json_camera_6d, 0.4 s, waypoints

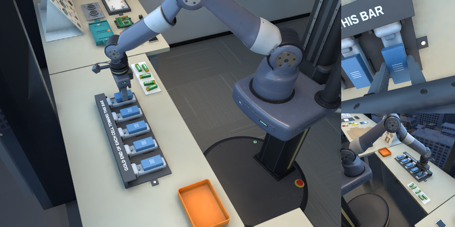R -187 -76 1287, 1 68 73, -37 -68 64, 34. Base. Camera 933, 0 -69 -73
{"arm": {"position": [-0.187, -0.076, 1.287], "rotation": [-0.928, 0.276, -0.250, -0.372, -0.675, 0.637], "gripper": 0.034}, "base": [0.000, 0.000, 0.000]}

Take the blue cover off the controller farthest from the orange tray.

{"arm": {"position": [-0.128, -0.092, 1.272], "rotation": [-0.928, 0.275, -0.251, -0.372, -0.675, 0.637], "gripper": 0.024}, "base": [0.000, 0.000, 0.000]}
